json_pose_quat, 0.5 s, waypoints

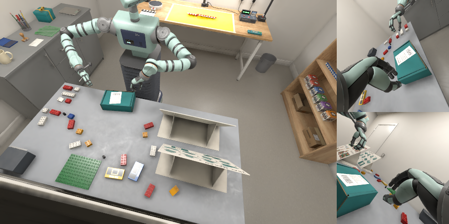R 521 -181 947, 36 57 -74, 62 44 65, 24, tips 13 21 105, 18 57 105, 3 58 105. L 502 154 983, 0 0 -100, -50 87 -1, 16, tips 12 -25 104, 18 -54 105, 3 -54 106. Base. Camera 1160 461 1741, -57 -7 -82, -22 97 7
{"right": {"position": [0.521, -0.181, 0.947], "rotation": [0.050, 0.390, 0.847, 0.358], "gripper": 0.024, "thumb": [0.013, 0.021, 0.105], "index": [0.018, 0.057, 0.105], "middle": [0.003, 0.058, 0.105]}, "left": {"position": [0.502, 0.154, 0.983], "rotation": [0.002, -0.259, 0.966, -0.002], "gripper": 0.016, "thumb": [0.012, -0.025, 0.104], "index": [0.018, -0.054, 0.105], "middle": [0.003, -0.054, 0.106]}, "base": [0.000, 0.000, 0.000]}

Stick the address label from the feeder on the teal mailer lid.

{"right": {"position": [0.521, -0.182, 0.947], "rotation": [0.049, 0.390, 0.847, 0.358]}, "left": {"position": [0.503, 0.155, 0.983], "rotation": [-0.001, -0.259, 0.966, 0.001], "middle": [0.003, -0.054, 0.105]}}
